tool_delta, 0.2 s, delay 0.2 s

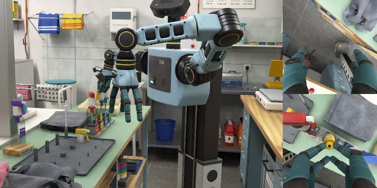R -233 346 2193, -25 97 -1, -35 -8 93, 14, tips 19 -16 131, 19 14 131, -19 7 128, -19 -7 128. L -45 236 1070, 0 100 0, -43 0 90, 112, tips 19 66 131, 19 -66 131, -19 -66 131, -19 66 131. Base. Camera 599, 0 16 99, 100 -2 0

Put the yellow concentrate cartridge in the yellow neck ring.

R510501521504480520487t500507497i500489496m500498499r500502499 L502501500500500500500 B500500500
